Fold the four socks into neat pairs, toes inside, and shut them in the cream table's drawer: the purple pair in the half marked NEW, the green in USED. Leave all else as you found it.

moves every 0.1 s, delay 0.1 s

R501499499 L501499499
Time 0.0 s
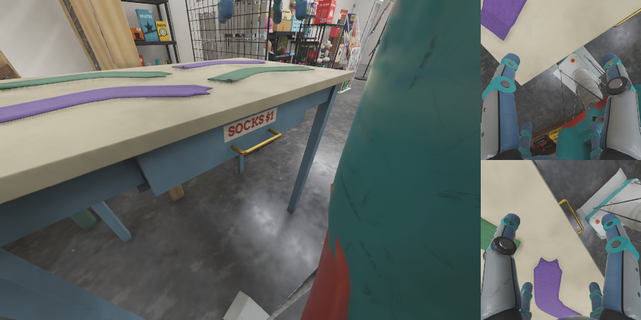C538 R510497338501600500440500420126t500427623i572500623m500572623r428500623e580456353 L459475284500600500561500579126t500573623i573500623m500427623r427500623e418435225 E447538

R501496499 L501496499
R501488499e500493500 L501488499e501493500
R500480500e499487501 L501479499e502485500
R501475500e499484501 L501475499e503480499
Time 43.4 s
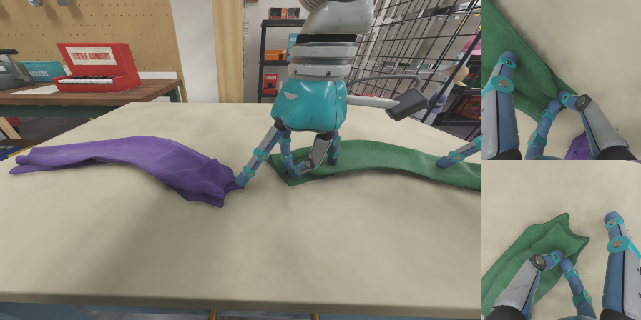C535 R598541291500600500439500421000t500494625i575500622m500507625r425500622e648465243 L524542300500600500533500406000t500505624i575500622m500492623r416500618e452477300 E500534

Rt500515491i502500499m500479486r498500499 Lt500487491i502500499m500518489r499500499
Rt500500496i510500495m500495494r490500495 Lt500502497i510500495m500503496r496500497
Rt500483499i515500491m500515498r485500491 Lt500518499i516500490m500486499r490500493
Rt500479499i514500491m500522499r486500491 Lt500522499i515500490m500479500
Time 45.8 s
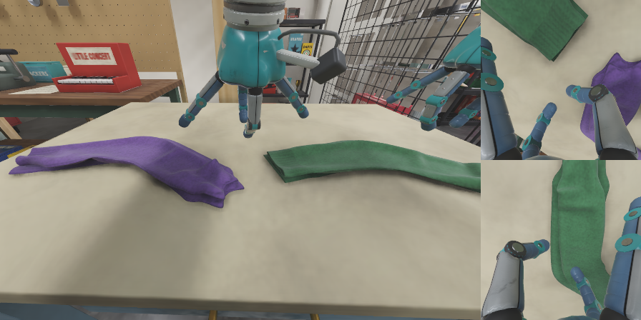C535 R585528316500600499401500486044t500471623i596500609m500529623r404500609e637472267 L504529315498595530513530406021t500518623i596500609m500484622r404500609e433463301 E500534

R489495519501517500500 L485495511507504501500t500502501
R489495518501518500500 L485496511507505502500
R490494517500517500500 L485496510507505502500
R490495516500515500500 L486495509506504501500
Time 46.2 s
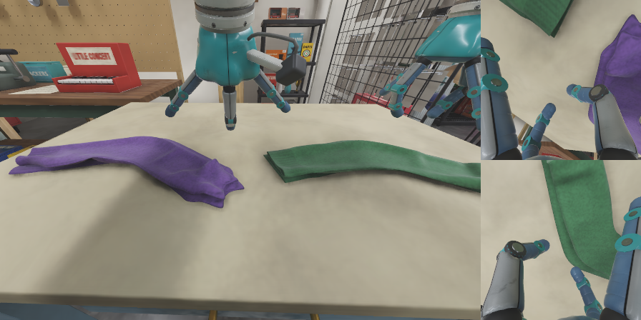C535 R580526324500600500401500513044t500471623i596500609m500529623r404500609e632473275 L498527321499591540505540409026t500520623i595500610m500481623r404500609e427460301 E500534

R491495515500514500500 L487495509506503501500
R493496512500512500500 L489496507505503501500
R495496508501508500500 L493497504503502500500
hold
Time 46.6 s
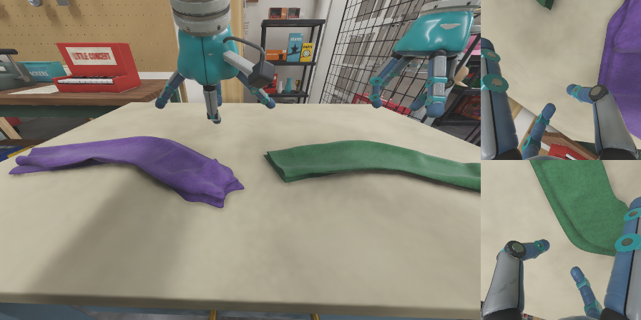C535 R577525330500600499405500530044t500471623i596500609m500529623r404500609e628474279 L493526324500588547501547412026t500520623i595500610m500480623r404500608e423459300 E500534

hold
R501499499500500500500
hold
hold
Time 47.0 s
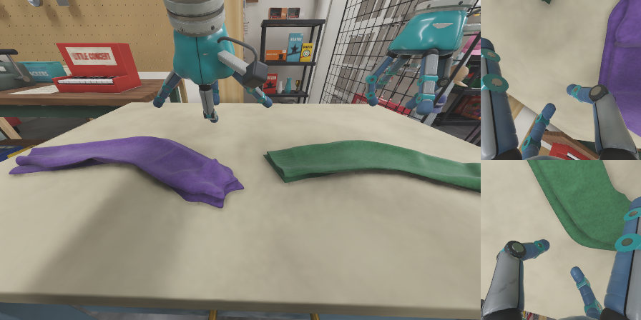C535 R576524331500600500406500533044t500471623i596500609m500529623r404500609e627474279 L492526325500588548500548412026t500520623i595500610m500480623r404500608e422459300 E500534

B498500500
B491500500
B481500500
B472500499
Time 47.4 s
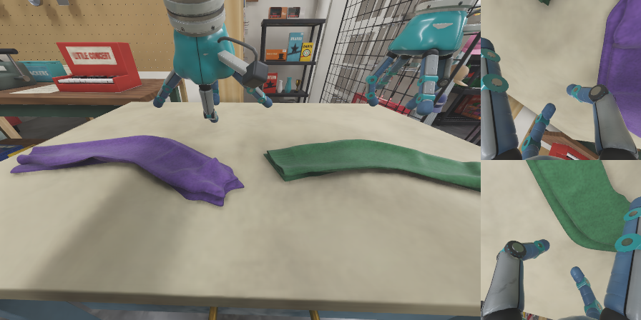C535 R576525331500600499406500533044t500471623i596500609m500529623r404500609e627474278 L492526325500588548500548412026t500520623i595500610m500480623r404500608e422459299 E500534

B463500497
B454500496
B447501496
B442501495
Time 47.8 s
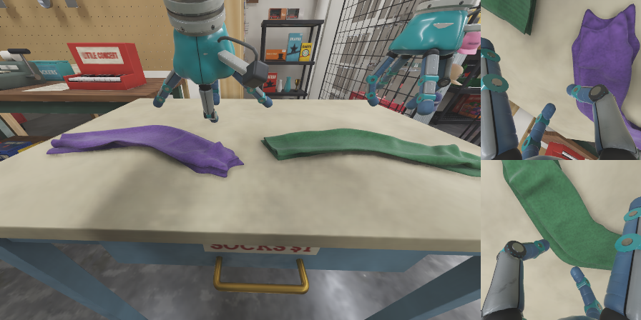C535 R576525331500600500406500533044t500471623i596500609m500529623r404500609e627474279 L492526325500588548500548412026t500520623i595500610m500480623r404500608e422459299 E500534

B437501497
B434500497
B433500498
B433500497
